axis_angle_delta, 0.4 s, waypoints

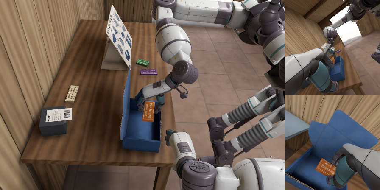R 620 182 916, 6 -3 -100, 99 -10 6, 43, tips 23 25 153, 30 88 154, 6 89 154. L 543 468 993, 3 -37 -93, -16 91 -37, 54, tips 21 -21 154, 30 -95 155, 6 -95 155. Base. Camera 714 922 1673, -6 -74 -67, -100 2 7

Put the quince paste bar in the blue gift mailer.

right position: 0.2 1.0 0.1; rotation: 0.73 -0.37 0.57 0.7; gripper: 2.9; thumb: 0.4 3.4 -0.9; index: 0.0 -2.3 -0.7; middle: 0.0 -1.1 -0.3
left position: 0.0 0.0 0.0; rotation: -0.70 -0.52 0.49 0.1; gripper: 5.3; thumb: 0.0 0.0 -0.1; index: 0.0 0.0 0.0; middle: 0.0 0.0 0.0
base: 0.0 0.0 0.0
